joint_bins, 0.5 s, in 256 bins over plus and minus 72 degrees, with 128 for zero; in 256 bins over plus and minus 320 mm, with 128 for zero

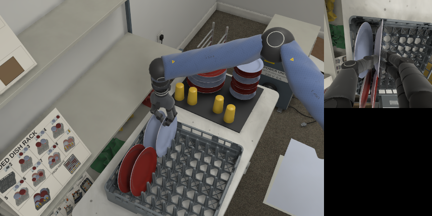R joints 109 16 -127 74 -67 28 -55, 921 -127 984, -5 -2 -100, -93 -37 6, 0, tips 0 -9 175, 15 10 178, -15 10 178. Torso joints 720. Base. Camera 168 545 2219, 50 -43 -75, -67 -74 -1

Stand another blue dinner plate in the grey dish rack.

128 128 128 128 127 129 128 0 128 119 132 128 138 133 128 137 133 128 128 128 128
